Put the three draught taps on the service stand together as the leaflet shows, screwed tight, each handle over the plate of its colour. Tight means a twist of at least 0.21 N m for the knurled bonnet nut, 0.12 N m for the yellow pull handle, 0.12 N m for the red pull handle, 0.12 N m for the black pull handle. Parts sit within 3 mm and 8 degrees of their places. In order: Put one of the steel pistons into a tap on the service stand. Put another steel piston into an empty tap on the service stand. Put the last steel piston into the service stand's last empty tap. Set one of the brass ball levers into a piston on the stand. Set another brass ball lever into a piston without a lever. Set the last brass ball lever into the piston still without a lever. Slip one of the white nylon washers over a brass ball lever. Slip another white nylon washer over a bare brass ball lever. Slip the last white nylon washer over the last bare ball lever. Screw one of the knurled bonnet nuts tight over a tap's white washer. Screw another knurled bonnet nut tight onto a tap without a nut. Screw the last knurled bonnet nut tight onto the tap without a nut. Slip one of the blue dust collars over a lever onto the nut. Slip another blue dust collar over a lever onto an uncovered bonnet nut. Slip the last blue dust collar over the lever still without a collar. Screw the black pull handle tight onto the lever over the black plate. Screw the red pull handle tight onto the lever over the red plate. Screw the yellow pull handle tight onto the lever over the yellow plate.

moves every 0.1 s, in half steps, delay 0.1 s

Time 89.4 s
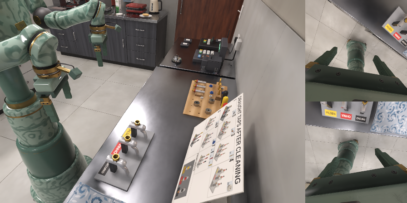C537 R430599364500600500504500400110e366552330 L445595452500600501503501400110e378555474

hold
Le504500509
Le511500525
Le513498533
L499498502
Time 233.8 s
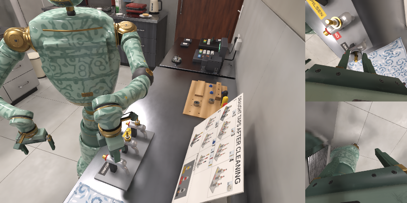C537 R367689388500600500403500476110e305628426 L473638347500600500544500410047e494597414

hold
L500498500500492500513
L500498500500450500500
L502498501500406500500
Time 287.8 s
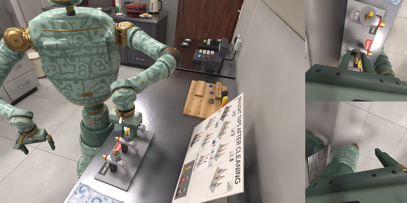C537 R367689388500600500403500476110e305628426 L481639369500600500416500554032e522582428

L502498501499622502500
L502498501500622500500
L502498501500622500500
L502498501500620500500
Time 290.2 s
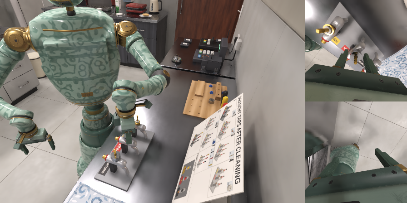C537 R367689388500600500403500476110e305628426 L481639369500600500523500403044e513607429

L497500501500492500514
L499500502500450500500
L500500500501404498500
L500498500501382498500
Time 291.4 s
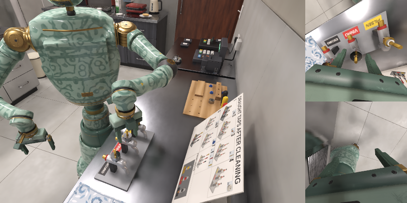C537 R367689388500600500403500476110e305628426 L481639369500600500577500564058e520594429

L499498502501380498500
L499498502500378500500
L499498502500378500500
L499500502500378500500
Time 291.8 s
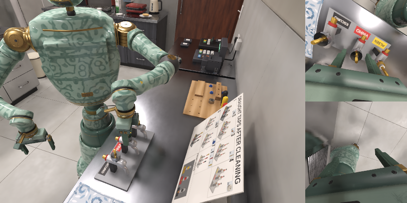C537 R367689388500600500403500476110e305628426 L481639369500600500487500599058e522588428

L500498500502378501500
L500498500502378501500
L502498501500378500500
L502498501500380500500
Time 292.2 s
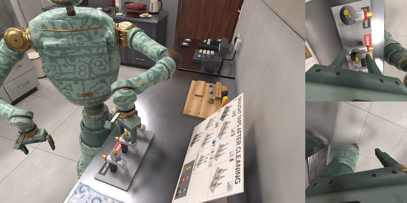C537 R367689388500600500403500476110e305628426 L481639369500600500420500560058e522583428

L499498502500378500500
L497500501502378501500
L497500501500378500500
L500498500500380500500
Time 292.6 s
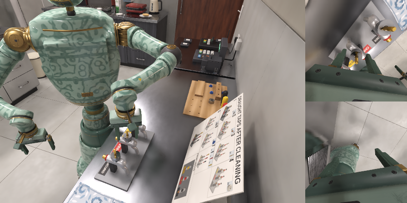C537 R367689388500600500403500476110e305628426 L481640369500600500406500465058e522576427

L502498501500378500500
L502498501500378500500
L500498500500386500500
L499498502500430500500
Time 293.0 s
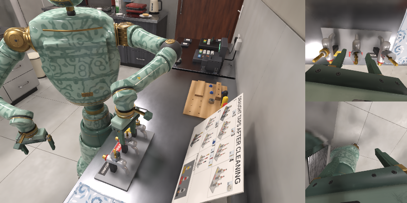C537 R367689388500600500403500476110e305628426 L481639369500600500459500409058e522572427

L499498502500474500500
hold
L500500500
L500500500500502500467
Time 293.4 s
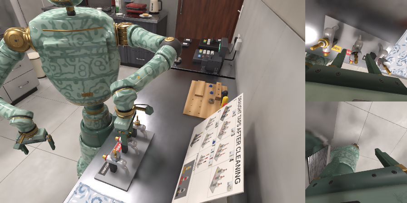C537 R367689388500600500403500476110e305628426 L481639369500600500479500402058e522570427

hold
hold
hold
L500500500500508500500
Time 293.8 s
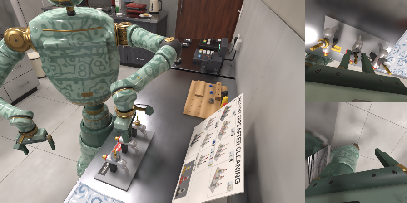C537 R367689388500600500403500476110e305628426 L481639369500600500478500402032e522570427

L500500500500550500491
L499500502500594500500
L499500502500618500500
L499500502499622502500
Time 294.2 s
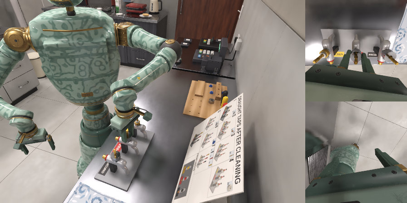C537 R367689388500600500403500476110e305628426 L481639369500600500437500422032e522572427

L499500502499622502500
L501500503500622500500
L501500503500622500500
L501500503500622500500
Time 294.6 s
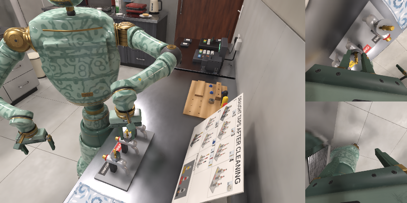C537 R367689388500600500403500476110e305628426 L481639369500600500400500501032e522578427

L501500503500622500500e500534504
L501500503500622500500
L502500501500622500500
L502500501500622500500
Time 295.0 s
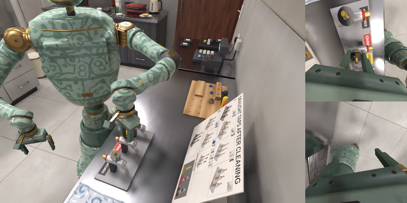C537 R367689388500600500403500476110e305628426 L481639369500600500439500579032e522584428

L502500501500622500500
L503500502500622500500
L503500502500620500500
L503500499500622500500
